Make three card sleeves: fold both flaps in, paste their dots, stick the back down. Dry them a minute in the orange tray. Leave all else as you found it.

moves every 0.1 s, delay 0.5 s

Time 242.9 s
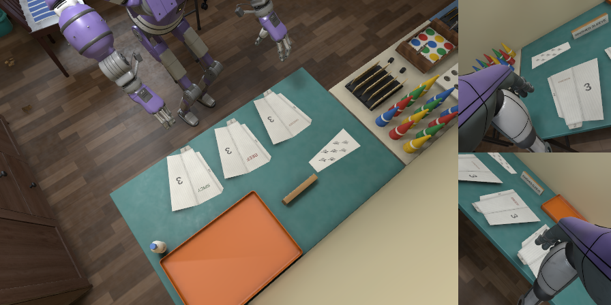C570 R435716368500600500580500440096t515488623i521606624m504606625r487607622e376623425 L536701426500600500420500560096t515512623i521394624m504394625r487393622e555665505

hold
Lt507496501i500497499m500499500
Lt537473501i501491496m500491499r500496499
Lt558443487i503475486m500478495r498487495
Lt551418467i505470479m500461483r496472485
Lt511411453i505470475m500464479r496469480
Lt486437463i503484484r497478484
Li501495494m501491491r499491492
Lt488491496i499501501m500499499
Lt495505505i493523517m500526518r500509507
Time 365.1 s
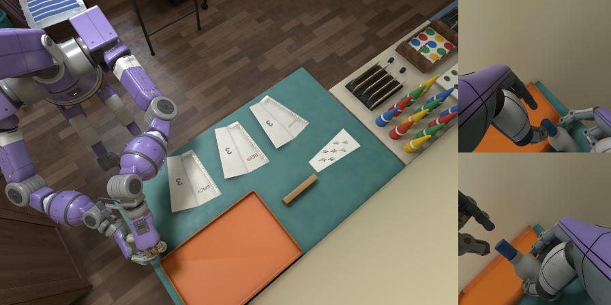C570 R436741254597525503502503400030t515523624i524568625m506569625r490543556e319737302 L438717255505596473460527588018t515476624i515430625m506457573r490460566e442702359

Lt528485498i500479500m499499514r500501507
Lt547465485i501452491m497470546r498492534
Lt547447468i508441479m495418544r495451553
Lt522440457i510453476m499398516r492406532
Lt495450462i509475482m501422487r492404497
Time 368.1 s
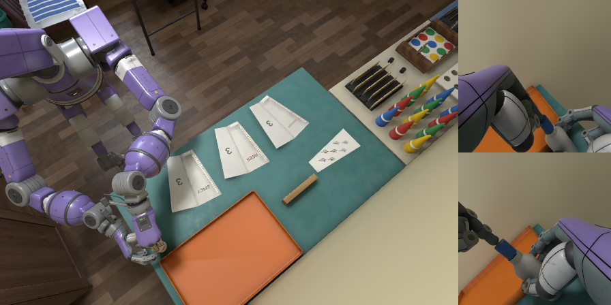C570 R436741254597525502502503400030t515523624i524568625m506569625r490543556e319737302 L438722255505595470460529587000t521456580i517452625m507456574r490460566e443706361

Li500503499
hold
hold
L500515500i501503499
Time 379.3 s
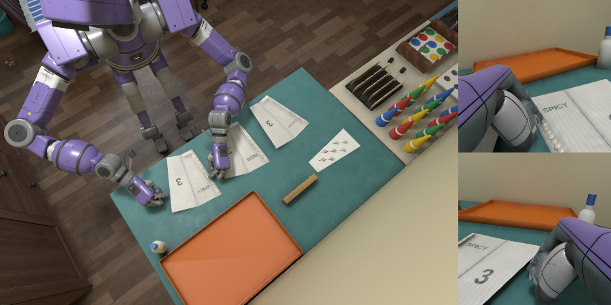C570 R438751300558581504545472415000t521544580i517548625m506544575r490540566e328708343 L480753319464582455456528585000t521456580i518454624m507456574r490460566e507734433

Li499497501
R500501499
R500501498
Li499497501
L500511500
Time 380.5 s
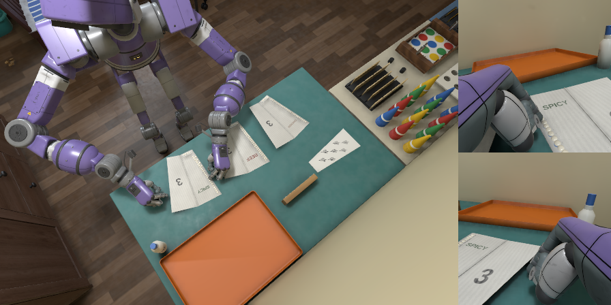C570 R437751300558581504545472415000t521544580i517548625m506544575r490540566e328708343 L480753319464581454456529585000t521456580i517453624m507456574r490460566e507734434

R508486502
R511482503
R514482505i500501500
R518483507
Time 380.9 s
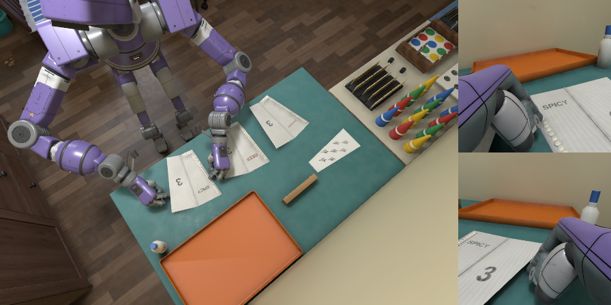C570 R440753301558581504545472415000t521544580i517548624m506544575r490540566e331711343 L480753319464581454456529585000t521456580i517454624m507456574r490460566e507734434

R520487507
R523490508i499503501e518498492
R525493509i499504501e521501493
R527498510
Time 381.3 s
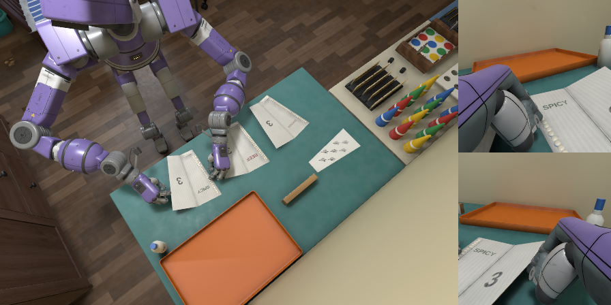C570 R444747303558581504544472415000t521544580i517547624m506544575r490540566e333709341 L480753319464581454456529585000t521456580i517452624m507456574r490460566e507734434

R528503510
R527508509i500497499
R525512509
R519515506i501496499
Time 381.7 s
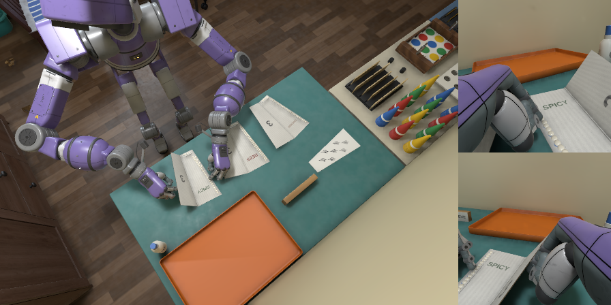C570 R453742306558581504545472415000t521544580i517549625m506544575r490540566e340709338 L480753319464581453456529585000t521456580i517452624m507456574r490460566e507734434

R513516504 Li499497501
R508514502i500502501
R505510501i500501500e505503500
R503506500 L501505501
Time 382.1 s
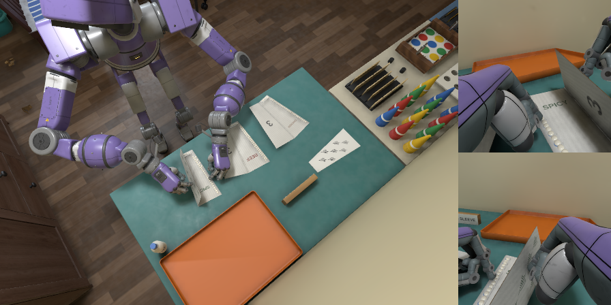C570 R464743311558581504545472415000t521544580i517550625m506544575r490540566e351714337 L480753319464581453456529585000t521456580i517452624m507456574r490460566e507734434

L502499502
R501503499i499502500 L508492506i499498500
R500503500i500497499 L511486513i499499500
R500504500i499501500 L500488524i500502500
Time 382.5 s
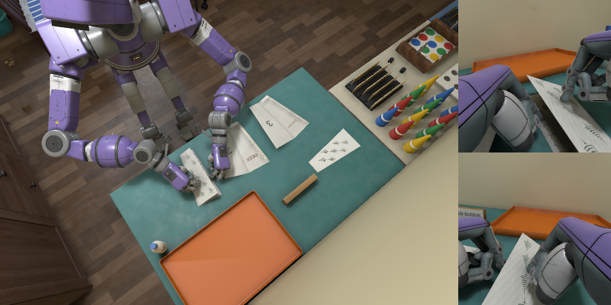C570 R469749313558581504545472415000t521544580i517548625m506544575r490540566e354718338 L480753319464581454456529585000t521456580i517452625m507456574r490460566e507734434

R500505500i501494498 L485494532i501504499
R500507500i501494498 L477497536i500503499
R499507500i500498499 L476498535i500501500e500504525
R499509500i500496499 L474499532e498504521
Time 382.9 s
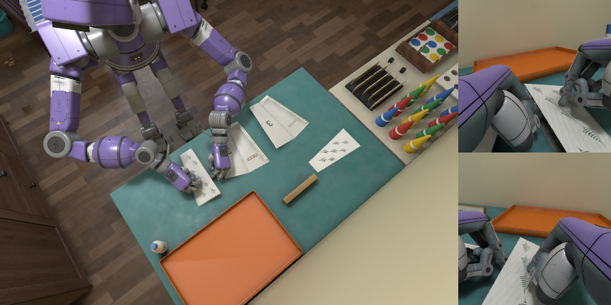C570 R469750313558581504545472415000t521544580i517549624m506544575r490540566e355718338 L482751321464582455456528585000t521456580i517450625m507456574r490460566e509732436

R500509500i501496498 L472500528e495507516
R500509500i501495498 L471503518e491511507
L473505508e488514498
L473506502e485515492
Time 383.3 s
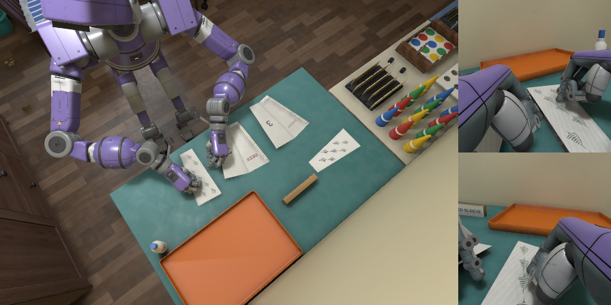C570 R469752313558581504545472415000t521544580i518544622m506544575r490540566e355719339 L476748334464582455456528585000t521456580i517454624m507456574r490460566e510733447

L474506500e485515491
L484503499e490509493
L494501499e496503497
Ri500498499
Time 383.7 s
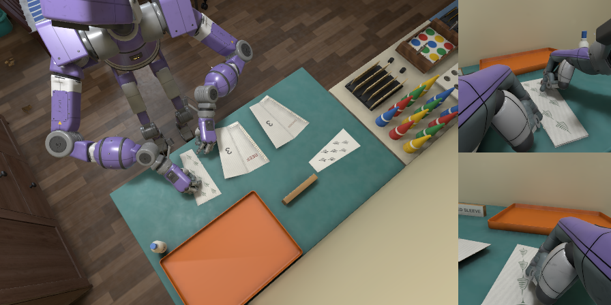C570 R469753312559581503544471415000t521544580i519542622m506544575r490540566e355720339 L465749344464582455456528585000t521456580i517452625m507456574r490460566e507738450

hold
hold
hold
L501501499
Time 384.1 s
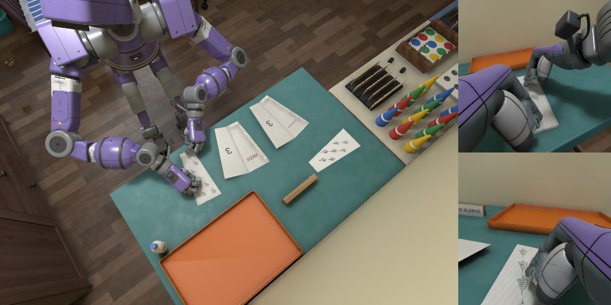C570 R469753312559581504544471415000t521544580i519541622m506544575r490540566e355720339 L456750344464582455456528585000t521456580i517452625m507456574r490460566e502742448

hold
Ri500499499
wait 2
L499505499
R499508501i500498499 L498509499
Ri500497499 L498510499
L499509499
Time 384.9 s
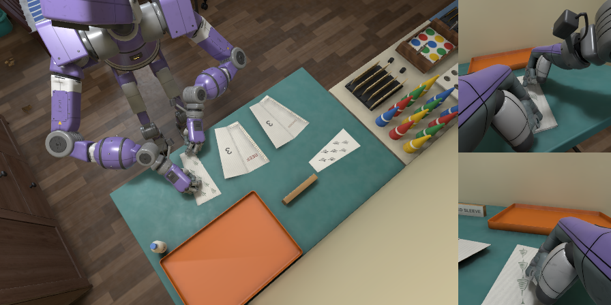C570 R469753312559581504544471415000t521544580i518541622m506544575r490540566e355720339 L456751344464582455456528585000t521456580i517452625m507456574r490460566e502742448

Ri501496498 L500508500
hold
L501507500
Ri500496498 L502507501
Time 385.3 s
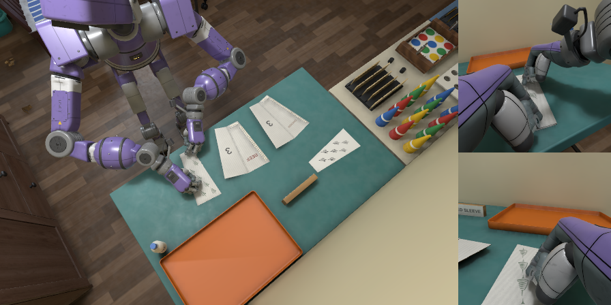C570 R469753312559581504544471415000t521544580i518542622m506544575r490540566e355720339 L456753344464582455456528585000t521456580i517452624m507456574r490460566e501743448

Ri500495498 L506507503
L512506504
Ri501494497 L518505500
L521505493
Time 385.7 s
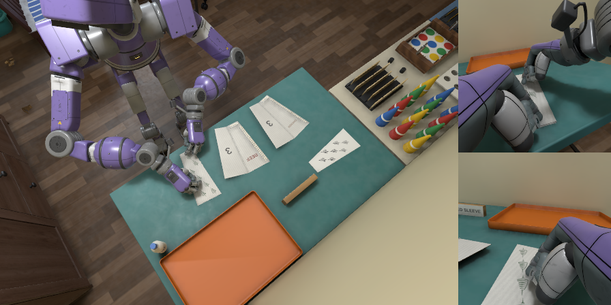C570 R469753312559581503544471415000t521544580i519541621m506544575r490540566e355720339 L456753344464581454456529585000t521456580i517453624m507456574r490460566e501743449

Ri501495497 L522505483502499500500i500499500
Ri500495498 L523505475i499497501e508491483
Ri499496498 L523505471502499501500
L522504470i498492503
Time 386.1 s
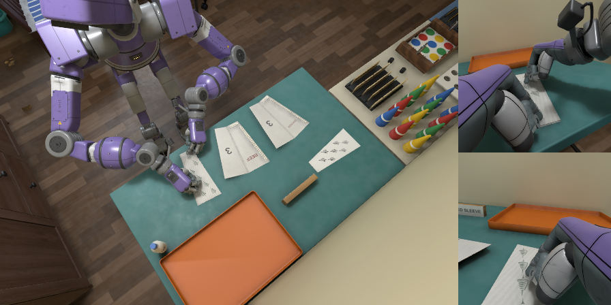C570 R469753312559581504544471415000t521544580i518541622m506544575r490540566e355720339 L459753345464581454456528585000t521456580i518454624m507456574r490460566e503741451

Ri501494497 L522504469502500500500i498490504
Ri501496498 L522504468502500500500i498490504
L522504468502500501500i498489504
Ri500496498 L522504469502499501500i498489504
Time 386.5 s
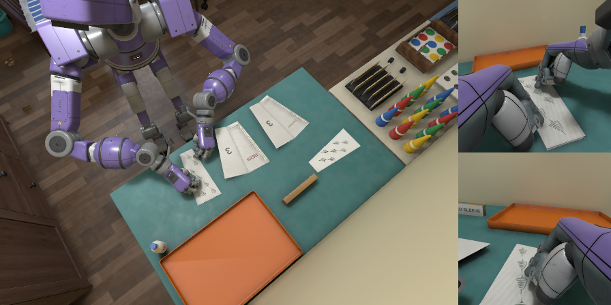C570 R469753313559581504544471415000t521544580i519540622m506544575r490540566e355720339 L468753336463581455455527585000t521456580i519461621m507456574r490460566e507737445

L521505469502499500500
Ri498499499 L522505469502499500500i498490503
Ri499497499 L522505469502500500500
Ri498500499 L521505470502500500500e498487475
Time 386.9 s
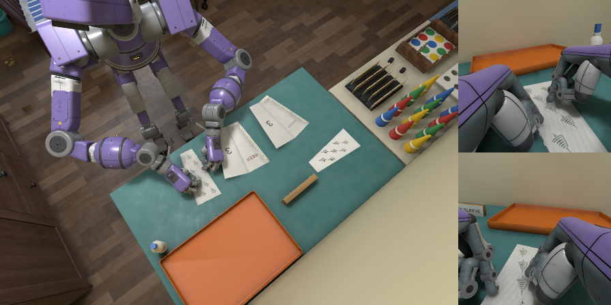C570 R469753312559581503544472415000t521544580i520539621m506544575r490540566e355720339 L476753324462582457455524586000t521456580i518458622m507456574r490460566e507734436

Ri498501500 L517505476i498491503e498489480
R500506499 L511503483i498493503e498493486
R501498495i498502500 L505496486i498492503
R503489488501500502500 L500488485i499496501
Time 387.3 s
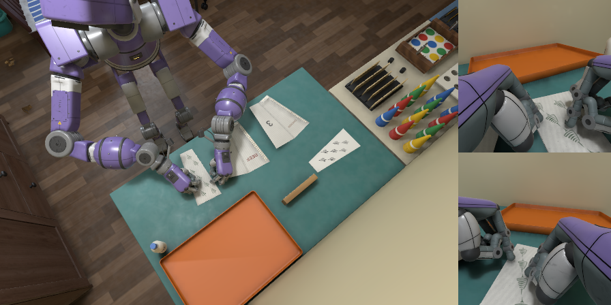C570 R469753313559581504544471415000t521544580i519540621m506544575r490540566e355720339 L484753311461583459455522586000t521456580i518455623m507456574r490460566e507730425

R505487475502500502500i498503501 L499488489i500501500
R505492463503500502500i498505503 Li500502500
R505498457504500502500i499505503e516478491 L500499500i500502500
R505498458504500502500e519476491 Li501503499
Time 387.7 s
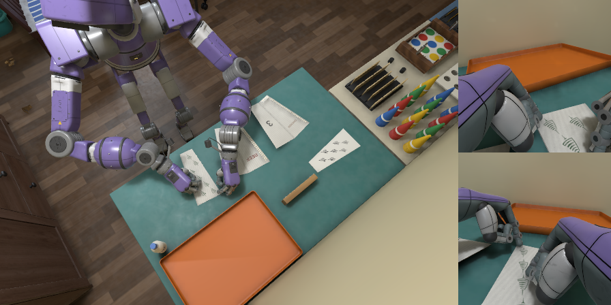C570 R469753312558581504545472415000t521544580i518541621m506544575r490540566e355719339 L489753304461583460455521587000t521456580i517449625m507456574r490460566e506726418

R503498474
hold
hold
hold
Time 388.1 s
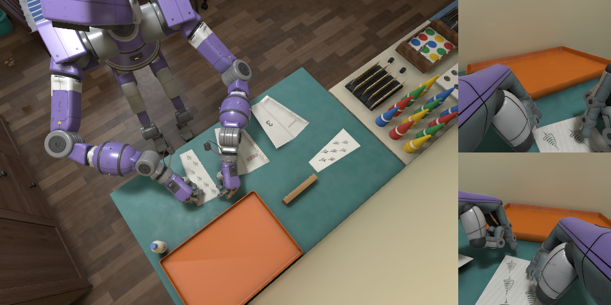C570 R471750298556583508545477414000t521544580i517547624m506544575r490540566e360711335 L489749301461583460455521587000t521456580i517450625m507456574r490460566e505724416

hold
hold
hold
R499500501
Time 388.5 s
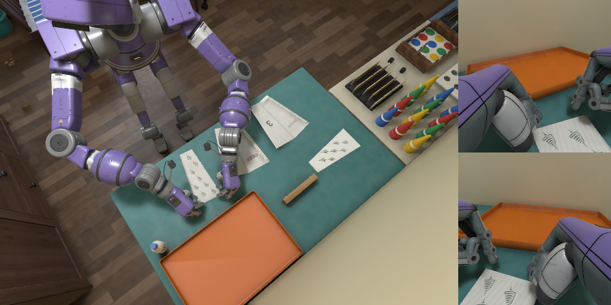C570 R472749292555583509546479414000t521544580i517548625m506544575r490540566e364708334 L488749301461583460455521587000t521456580i518452624m507456574r490460566e505724416

hold
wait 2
R502505496 L502505496
R503509493 L503509492
R502511494 L502512494
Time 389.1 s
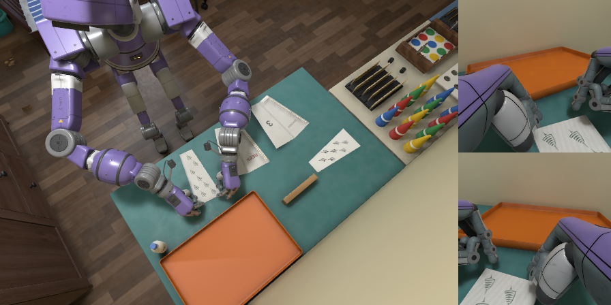C570 R472749292555583509546479413000t521544580i517548625m506544575r490540566e363708334 L488749301461583460455521587000t521456580i518452625m507456574r490460566e505724416

R500510498 L500510498
R498506504 L498507504
R497502509 L496502509
R497501516 L496501519i500502500
R498501522 L495501527
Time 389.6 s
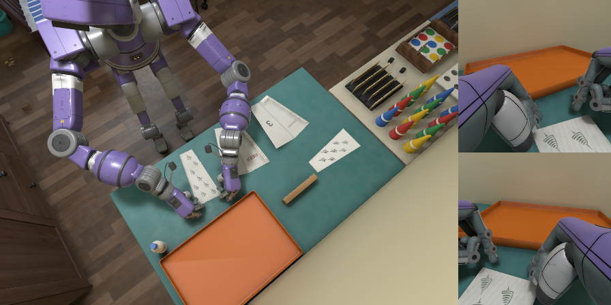C570 R472752290555583509546479413000t521544580i517548625m506544575r490540566e365709334 L489752299461583460455521587000t521456580i518452625m507456574r490460566e504725414

R497500525 L494501530
R495500525e487506503 L492501530i499499500
R490500523e484504503 L488500526i499498500
R486501522e482504503 L486500523
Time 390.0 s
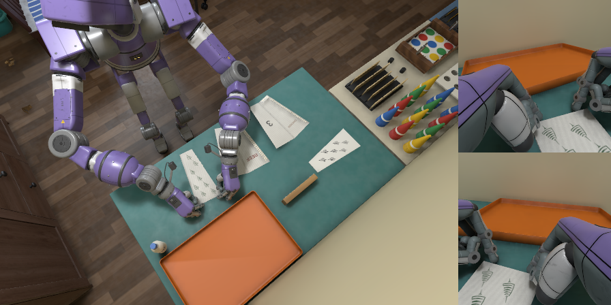C570 R471754294555583509546479413000t521544580i517548625m506544575r490540566e363711335 L488754303462583460455521587000t521456580i518451625m507456574r490460566e505727418

R487501518 L487500517
R491499513 L490499512
R495491506500500500500 L495492507i500498501
R496482504499500499500 L499485505e507492503
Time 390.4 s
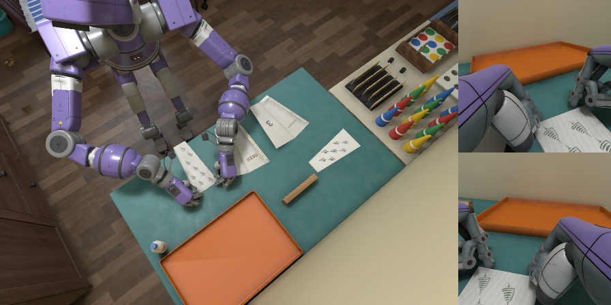C570 R469754304555583509545479413000t521544580i517548625m506544575r490540566e358714336 L485754315462583460454521586000t521456580i518454624m507456574r490460566e508730429

R487475510497500498500 L498480515498501499500
R477473519496500498500 L495479529497501499500
R472471524495500497500 L494480538496500498500
R474473523494500497500e471491506 L494480539496500498500
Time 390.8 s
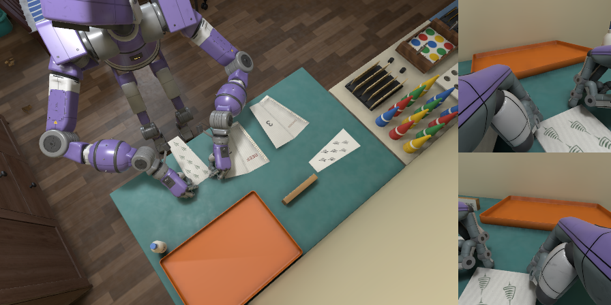C570 R465752310555583509545479413000t521544580i517548625m506544575r490540566e352715337 L480753321462583460455521587000t521457580i518455624m507456574r490460566e509732433

R483483515 L493481539496501498500
L494482535496501498500
L496490521
L499496508
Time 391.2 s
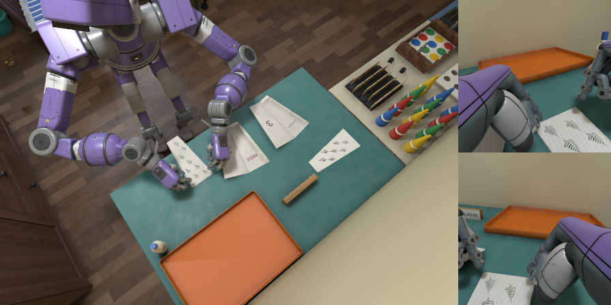C570 R457741316558582504544473415000t521544580i517548625m506544575r490540566e343712339 L479744331463582456455525586000t521456580i518453624m507456574r490460566e513729441

hold
hold
hold
B500502500
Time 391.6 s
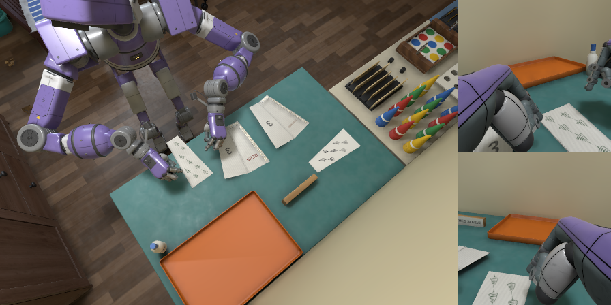C570 R453737320559581501544469416000t521544580i517548625m506544575r490540566e338710340 L477737344465581452456531584000t521456580i518453624m507456574r490460566e516725454

B499507500
B498513500
B497518500
B497522500
B496526500
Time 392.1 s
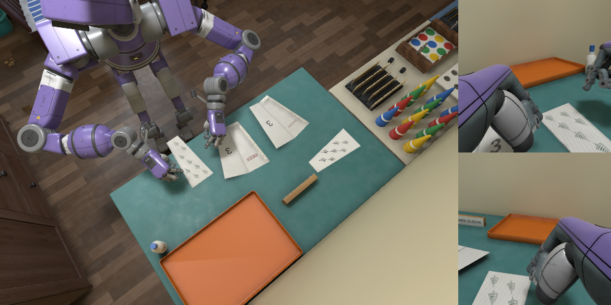C570 R453737320559581501544469416000t521544580i517548625m506544575r490540566e338710340 L477737345465581453457531585000t521456580i518453624m507456574r490460566e516725454

B496530500
B495533500
B495535500
B495537500
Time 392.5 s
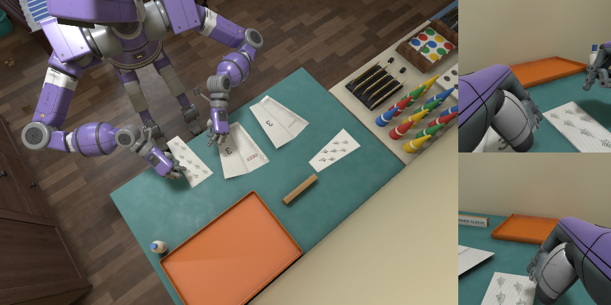C570 R458737323559581501544469416000t521544580i517548625m506544575r490540566e344710344 L482737348465581453457531585000t521456580i518453624m507456574r490460566e522725458

B495538500
L500501500 B494538500
B494537500
L499500500 B495536500
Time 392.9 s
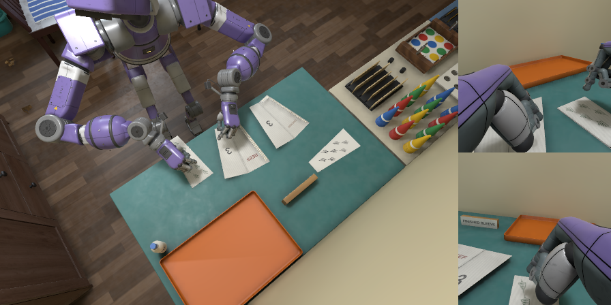C570 R468737331559581501544469416000t521544580i517548625m506544575r490540566e355710352 L492737356465581453457531585000t521456580i518453624m507456574r490460566e533725466

B495534501
B496531501
B496528500
B496524500
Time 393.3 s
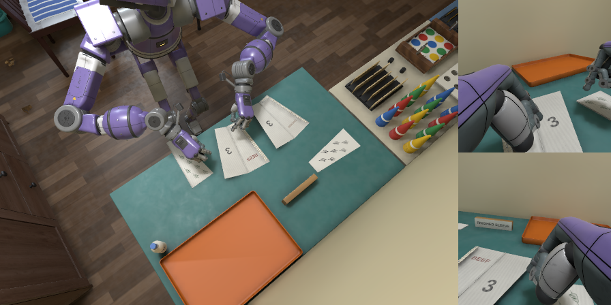C570 R481737340559581501544469416000t521544580i517548625m506544575r490540566e368710361 L505737365465581453457531585000t521456580i518453624m507456574r490460566e546725476

B497520500
B498515500
B499510500
hold
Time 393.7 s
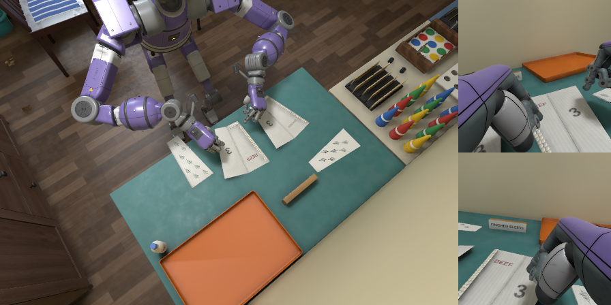C570 R493737348559581501544469416000t521544580i517548625m506544575r490540566e379710369 L517737373465581453456531585000t521456580i518453624m507456574r490460566e557725484

hold
hold
R490506485 L502505483
R480512471501499501500 L505511466501499501500
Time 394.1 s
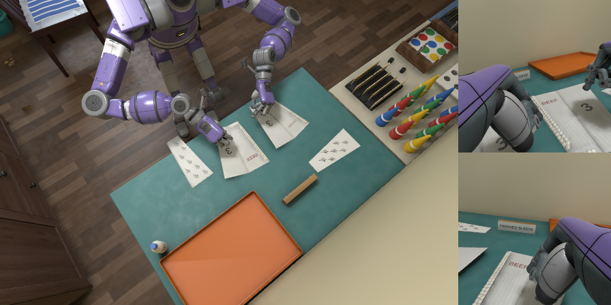C570 R499737353559581501544469416000t521544580i517548625m506544575r490540566e385710373 L523737378465581453457531585000t521456580i518453624m507456574r490460566e563725488

R473515463502499501500 L505513456502498501500
R474514464502499500500 L505513458
R478515468501499500500 L506514461501498500500
R482517473501499500500 L506516464
